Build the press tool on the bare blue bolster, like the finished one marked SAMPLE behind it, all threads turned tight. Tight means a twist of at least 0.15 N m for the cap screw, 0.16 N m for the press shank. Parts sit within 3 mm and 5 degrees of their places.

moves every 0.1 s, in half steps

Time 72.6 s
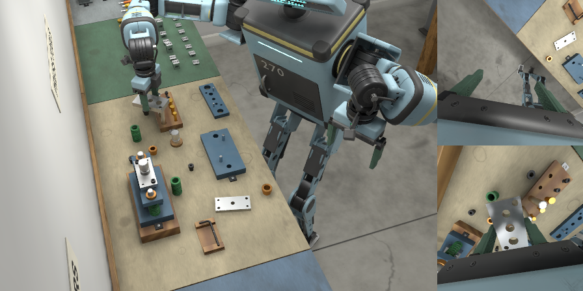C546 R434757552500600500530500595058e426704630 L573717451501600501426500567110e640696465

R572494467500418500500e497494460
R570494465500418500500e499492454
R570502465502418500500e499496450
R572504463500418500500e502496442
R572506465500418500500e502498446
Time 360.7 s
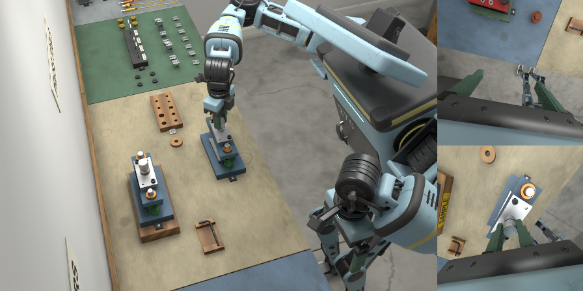C546 R491758526500600500559500581027e512696600 L555717386501600500470500595110e619696364

R500498500500610500500
R500498500500612500500e502488496
R500498500500612502500
R500498500500610500500e504482498
R500498500500612500500
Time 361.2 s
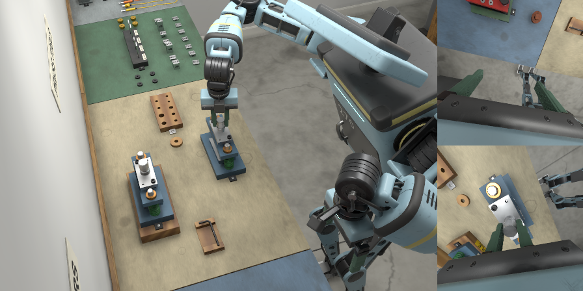C546 R491758526500600500600499490027e512693599 L555717386501600500470500595110e620696364

R500498500500612502500
R500498500500610500500
R500498500500610500500e502486496
R500498500500612502500
R500498500500612500500
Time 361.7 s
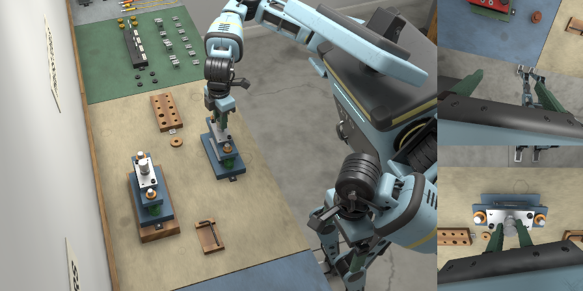C546 R491758526500600500542500409027e513690599 L555716386501600500470500595110e620696364

R500498500500612500500e506482498
R500498500500610500500
R500498500500610500500
R500496500500612500500
R500496500500612500500e506480494
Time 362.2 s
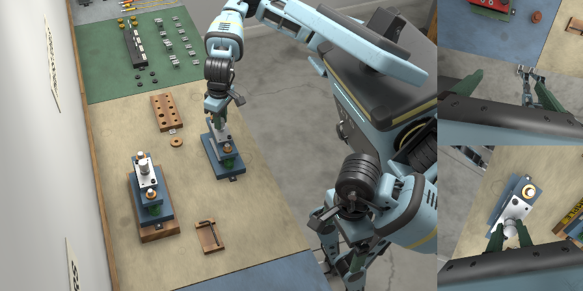C546 R491758526500600500443500418027e514687598 L555717386501600500470500595110e620696364

R500496500500610500500
R500496500500612500500
R500496500500604500500
R500496500500564500500
hold
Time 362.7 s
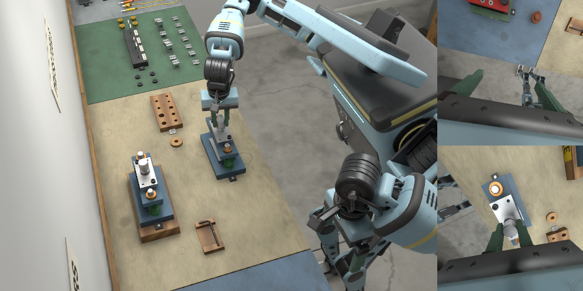C546 R491758526500600500400500493027e515683596 L555716386501600500470500595110e619696364

R500496500500504502500e504490500
hold
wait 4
R500492500
hold
hold
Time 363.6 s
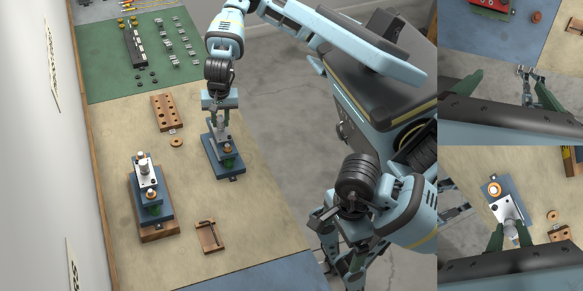C546 R491758526500600500400500495027e515682596 L555717386501600500470500595110e619696364

R500492500500500500510
hold
hold
hold
R500504500500492500500
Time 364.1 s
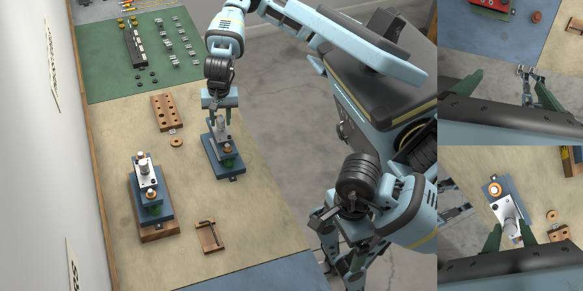C546 R491757525500600500400500495037e515682596 L555717386501600500470500595110e619696364

R502504500500476500500
R502504500500452500500
R500502500500424500500
R500500502500406500500e496514504
R500500502500402500500
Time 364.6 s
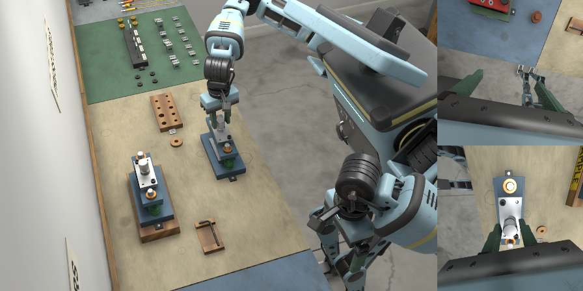C546 R491758526500600500417500445037e514685597 L555717386501600500470500595110e619696364

R500500500500402500500
R500500500500400502500e496512500
R500500500500400502500
R500500500500400500500
R500500500500400500500e496512500
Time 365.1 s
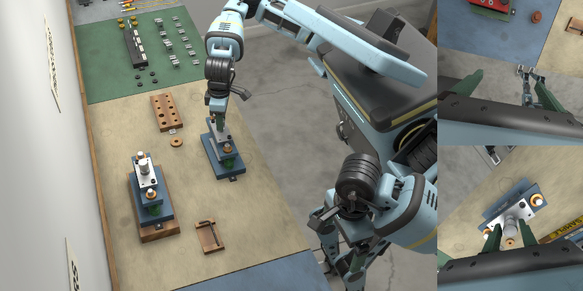C546 R491758526500600500495500400037e513689598 L555717386501600500470500595110e619696364

R500500500500402500500
R500500500500402500500
R500502500500400500500e498508502
R500500500500400500500
R500498500500400500500
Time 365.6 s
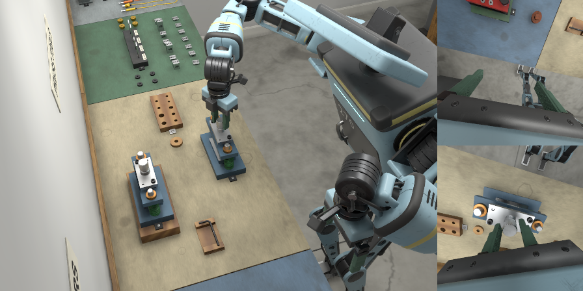C546 R491758525500600500577500436037e512691599 L555716386501600500470500595110e620696364

R500500500500402500500
R500500500500402500500e498506500
R500500500500422500500
R500500500500462500500
hold
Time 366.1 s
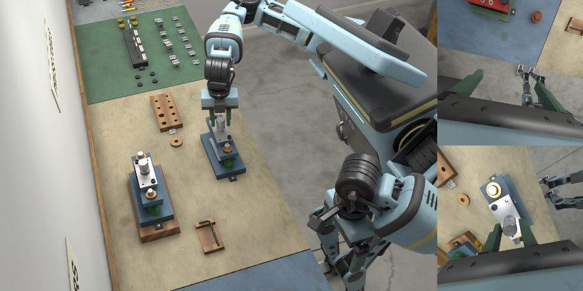C546 R491758525500600500600500503037e512693599 L555716386501600500470500595110e619696364

hold
R500500500500500500500
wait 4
R500504500
hold
hold
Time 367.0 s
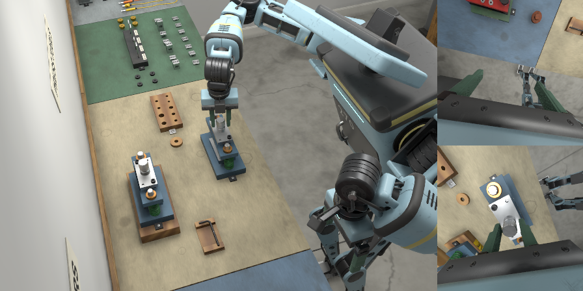C546 R491758526500600500600500503037e512694599 L555717386501600500470500595110e619696364

hold
hold
R500500500500500502494
hold
R500500500500500500494
hold
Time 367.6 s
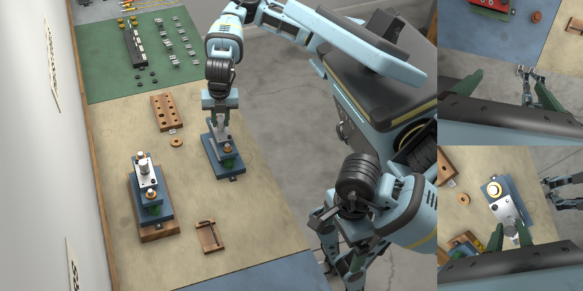C546 R491758526499600500600501503028e512693599 L555717386501600500470500595110e619696364

R500500500500500500494
hold
R500500500500508500494
R500500500500544500500
R500500500500582500500
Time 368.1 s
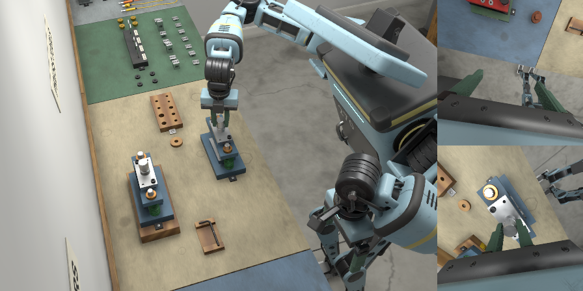C546 R491758526500600500598500481027e512693599 L555717386501600500470500595110e619696364

R500500500500600500500e502488496
R500500500500604500500
R500500500500604500500
R500500500500604500500e502488498
R500500500500604502500
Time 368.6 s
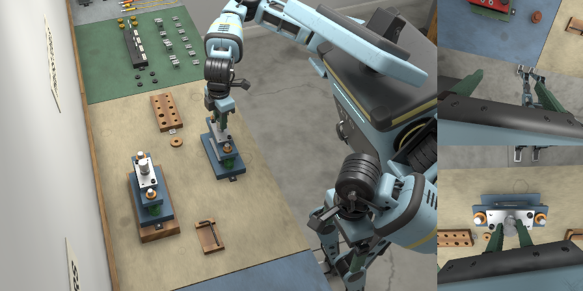C546 R491758526500600500540500408027e512691598 L555716386501600500470500595110e619696364

R500498500500604502500e506482496
R500498500500604502500
R500498500500604502500
R500498500500606502500
R500498500500606500500e503482492
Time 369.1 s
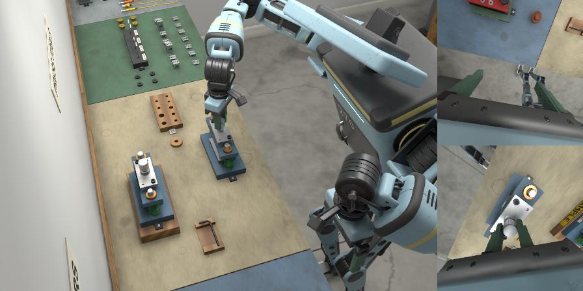C546 R491758526500600500447500415028e513687598 L555716386501600500470500595110e619696364

R502498500500608500500
R500500500500606500500
R500500500500606500500e506482498
R500500502498600500500
R500500502498564500500
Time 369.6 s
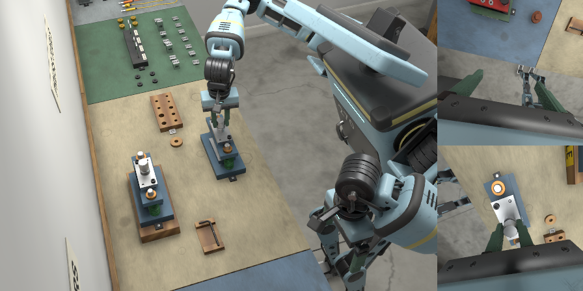C546 R491758525500600500400500490028e514683596 L555717386501600500470500595110e620696364

hold
hold
hold
hold
R500500500500512500500
R500500500500524500500
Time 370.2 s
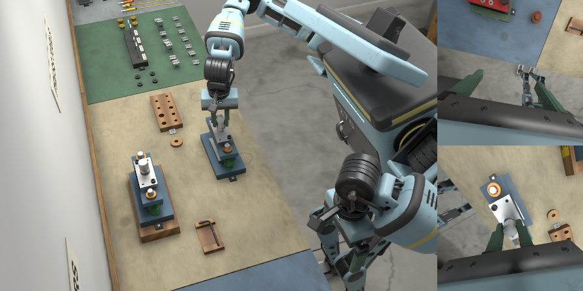C546 R491758526500600500400500500027e515683596 L555717386501600500470500595110e620696364

R502500498500528500500e507472484
R504500498500528500500e523426460
R502500498500530500500e536402441
R500500500500530500500e536416440
R498498502500526500500e527444454
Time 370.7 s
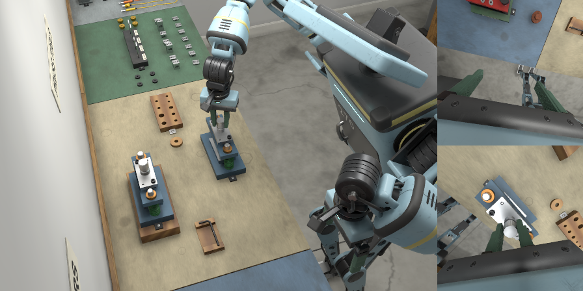C546 R491758525500600500403500524028e521666586 L555717386501600500470500595110e619696364

R498498502500516500500
hold
hold
hold
R500498502500500500510
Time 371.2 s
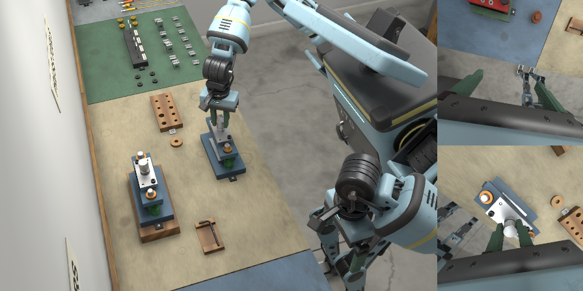C546 R491758525500600500404500529028e522663583 L555717386501600500470500595110e619696364

hold
hold
hold
R500500498500498500527
R500500500500486500500e493512509
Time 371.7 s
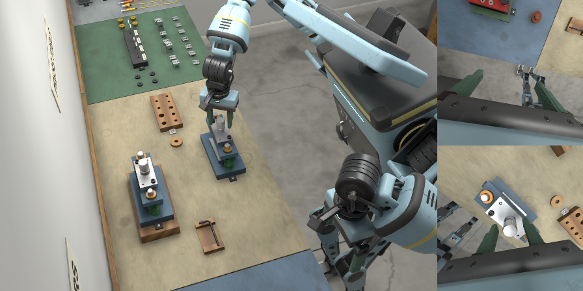C546 R491758525500600500404500527058e523663584 L555717386501600500470500595110e619696364

R500500500500472500500e484532525
R500500500500450500500e475556546
R500502502500430500500e469574550
R500500504500434500500e475570544
R500502502500452500500
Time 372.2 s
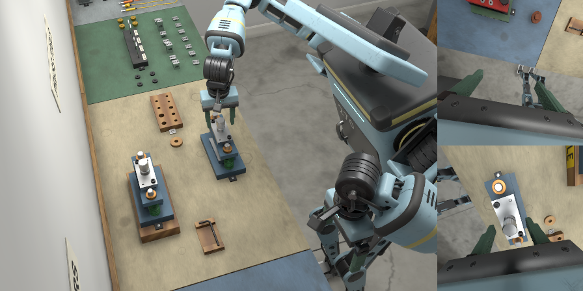C546 R491758526501600500403501477064e516677594 L555716386501600500470500595110e620696364

R500510500500474500500e491526509
R502520500
R502532500
R500534500500500500500
R500526500
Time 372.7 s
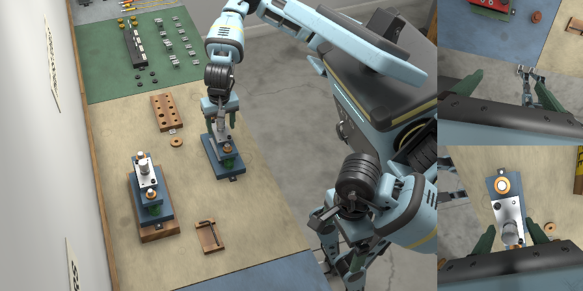C546 R491765526501600500405501470064e514682595 L555716386501600500470500595110e619696364

R500516500
hold
R500502500
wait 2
R500500498
R500500498500500500460
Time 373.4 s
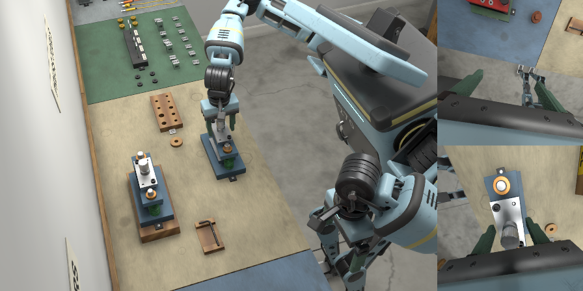C546 R491766526501600500405501470064e514683594 L555716386501600500470500595110e619696364

R500500498500500500460
R500500498500500500460
R500500500500500500460
R500500498500500502490
R500496496500498502490
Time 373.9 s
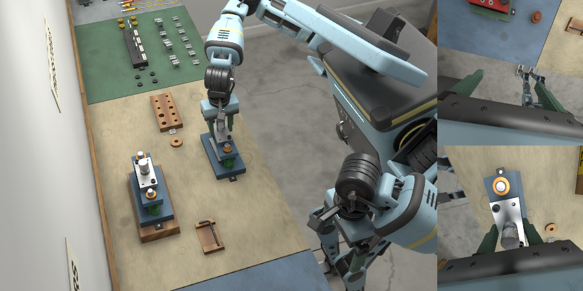C546 R491766526500600501404500470050e513683594 L555716386501600500470500595110e619696364

R502492494498494500490
R502492494498494500500
hold
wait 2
R500496496
R500500496
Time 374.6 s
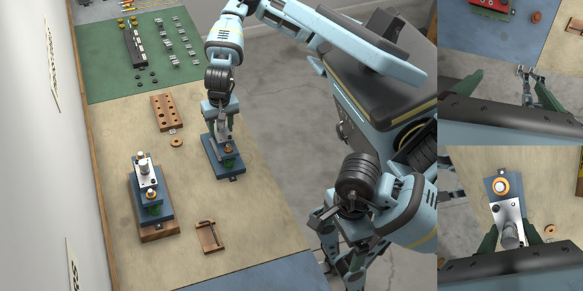C546 R491766525501600500405501468050e513683594 L555716386501600500470500595110e619696364

hold
R500500496498498502514
hold
hold
R500500500500500500500
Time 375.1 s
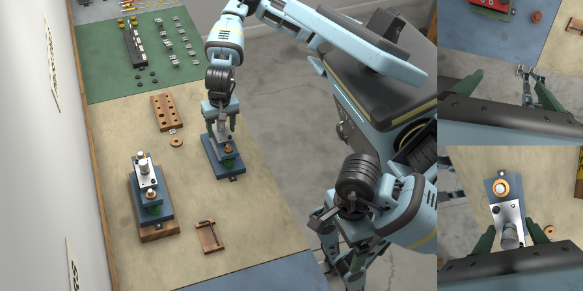C546 R491766525500600500405500468064e513683594 L555717386501600500470500595110e619696364

hold
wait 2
R500482500
R500458502
R500430502
R502414504e523464509
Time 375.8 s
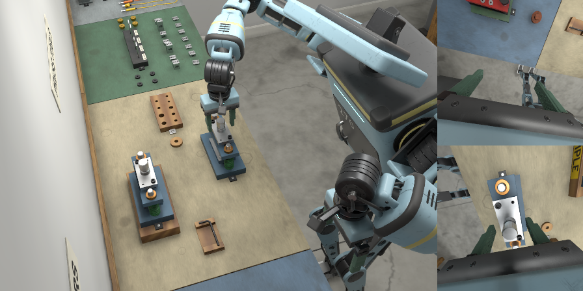C546 R491758525500600500405500468064e515680595 L555717386501600500470500595110e619696364

R507406522e528474530
R513406543e531492552
R518408563e534504564
R521414569e534510562
R516430557e529506546
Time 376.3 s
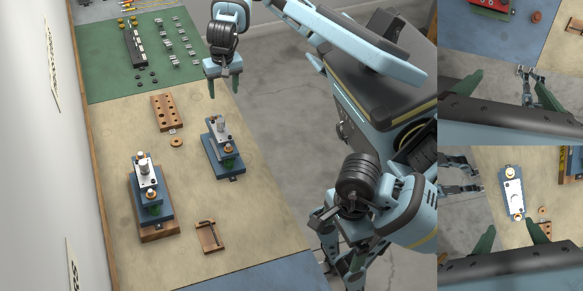C546 R494732537500600499405499468064e524678609 L555716386501600500470500595110e619696364

R511456539
R505478518
hold
hold
hold
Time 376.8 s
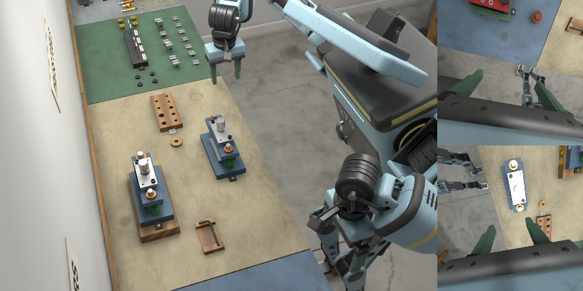C546 R495726542500600500405500468064e527678613 L555717386501600500470500595110e619696364

hold
hold
hold
hold
hold
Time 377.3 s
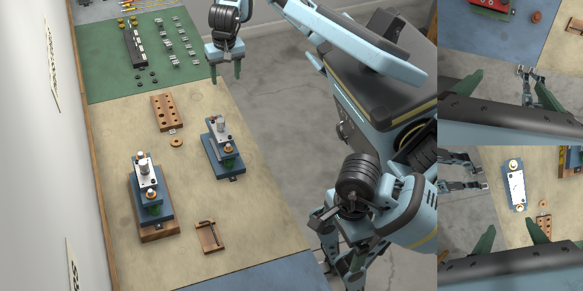C546 R495726542500600500405500468064e527678613 L555717386501600500470500595110e619696364

hold
hold
hold
hold
hold
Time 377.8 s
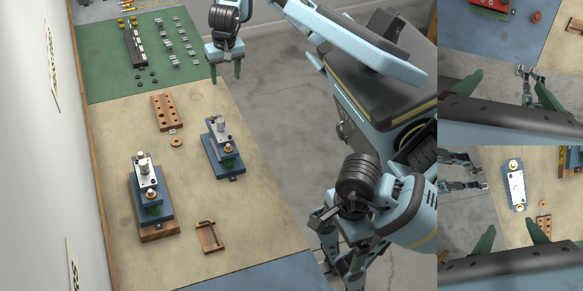C546 R495726542500600500405500468064e527678613 L555717386501600500470500595110e619696364

done
